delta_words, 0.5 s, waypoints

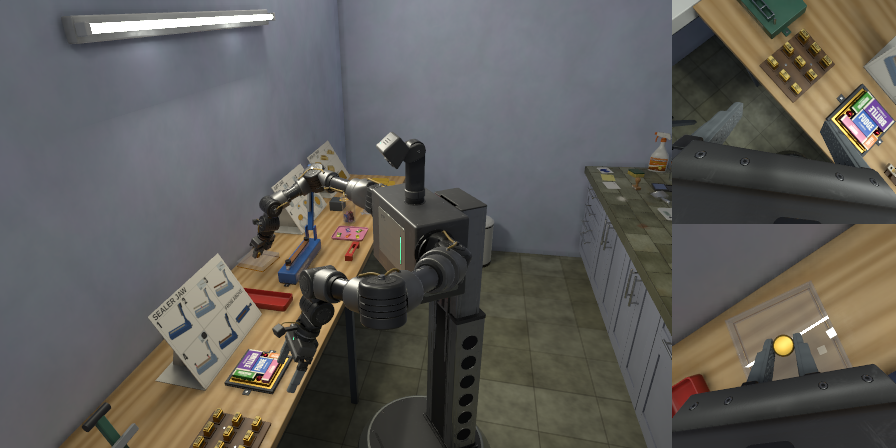R -425 988 1890, -40 86 30, 60 0 80, 26. L -188 871 968, -45 88 -16, -32 1 95, 109. Base. Camera 1076, -3 41 91, 100 6 0

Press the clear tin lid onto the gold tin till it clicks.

R right 26 up 104 near 42 ccw 6 tipright 3 close 10 L right 0 open 1 B500500500
